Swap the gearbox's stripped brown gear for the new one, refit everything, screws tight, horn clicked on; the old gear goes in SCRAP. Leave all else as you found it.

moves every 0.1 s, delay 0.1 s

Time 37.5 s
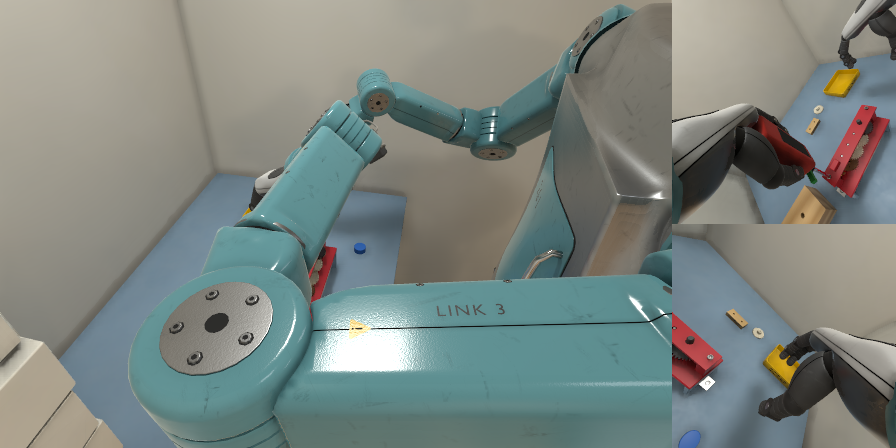C540 R488624433500600500401500516070t515504624i524589625m506589625e580600440 L477603365496600502582505444036t516482624i524431625m506431625e484555277

hold
hold
hold
hold
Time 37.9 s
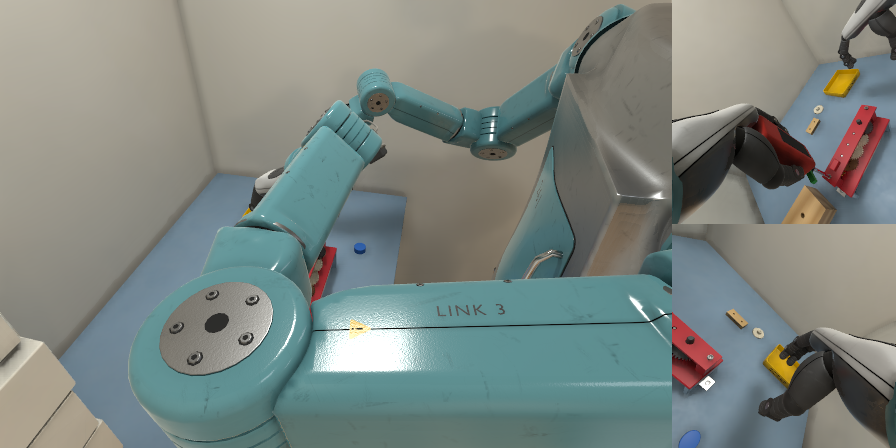C540 R488624433500600500401500516070t515504624i524589625m506589625e580600440 L477603365496600502582505444036t516482624i524431625m506431625e484555277

hold
hold
Lt502468491
hold
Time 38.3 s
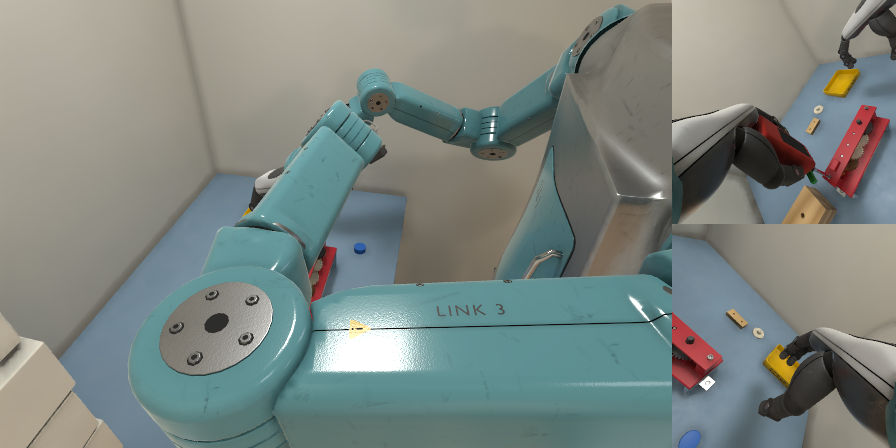C540 R488624433500600500401500516070t515504624i524589625m506589625e580600440 L477603365496600502583505444036t516482624i524431625m506431625e484555277

hold
hold
hold
hold
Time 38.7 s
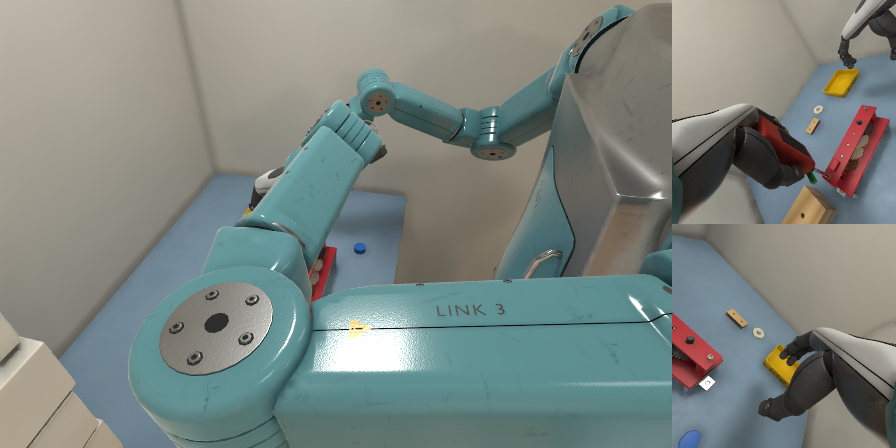C540 R488624433500600500401500516070t515504624i524589625m506589625e580600440 L477603365496600502582505444036t515482624i524431625m506431625e484555277

hold
hold
hold
hold
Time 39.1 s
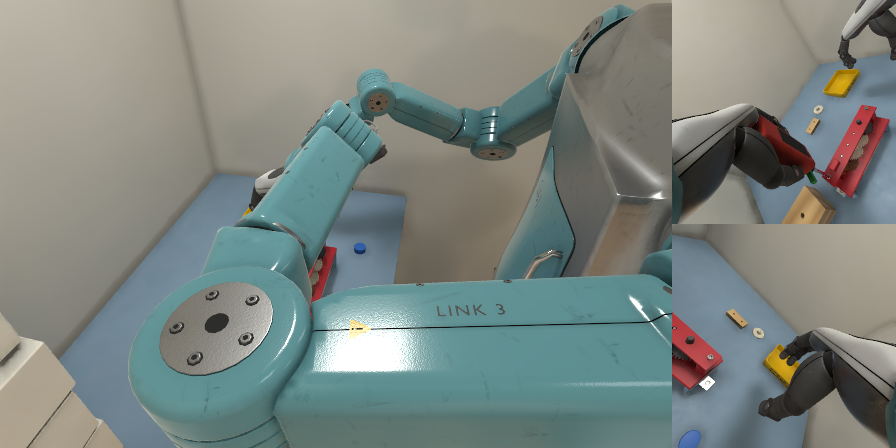C540 R488624433500600500401500516070t515504624i524589625m506589625e580600440 L477603365496600502582505444036t515482624i524431625m506431625e484555277

hold
hold
hold
hold
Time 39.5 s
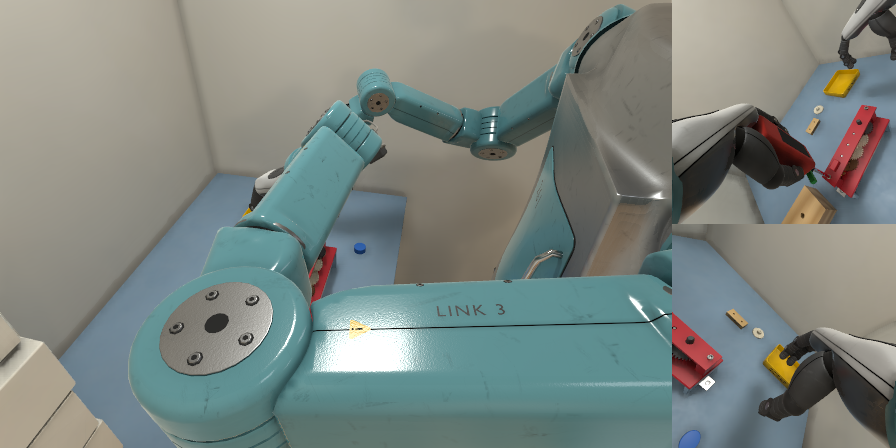C540 R488624433500600500401500516070t515504624i524589625m506589625e580600440 L477603365496600502582505444036t515482624i524431625m506431625e484555277

hold
hold
hold
hold
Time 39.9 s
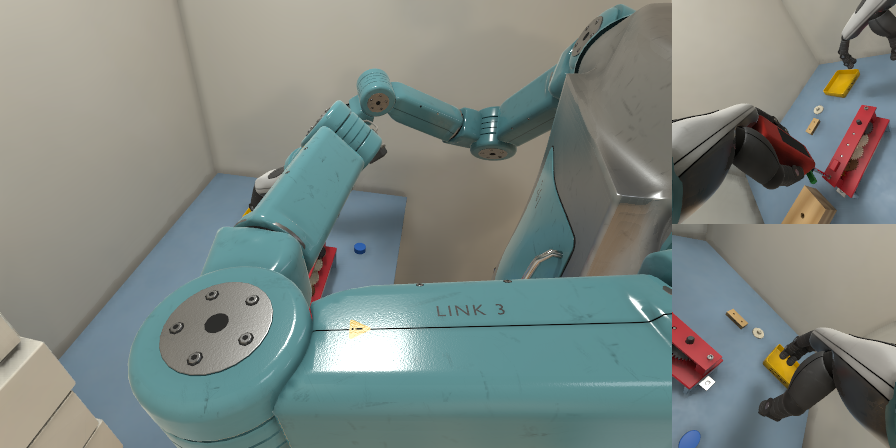C540 R488624433500600500401500516070t515504624i524589625m506589625e580600440 L477603365496600502582505444036t515482624i524431625m506431625e484555277

hold
hold
hold
hold
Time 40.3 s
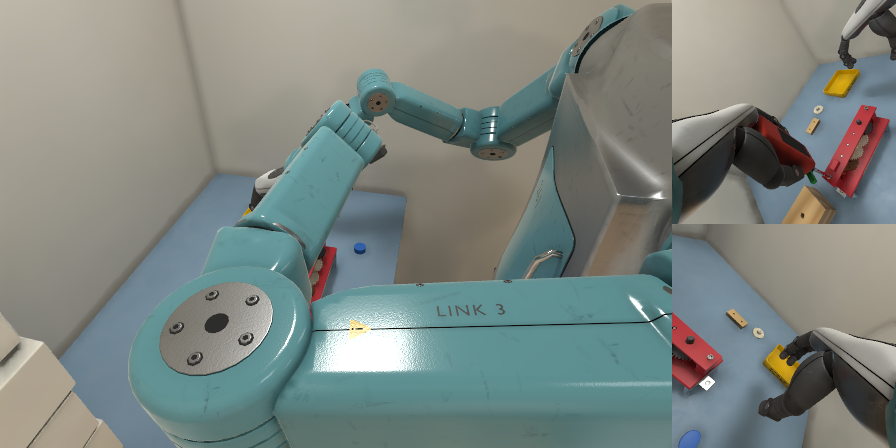C540 R488624433500600500401500516070t515504624i524589625m506589625e580600440 L477603365496600502582505444036t515482624i524431625m506431625e484555277

hold
hold
hold
hold
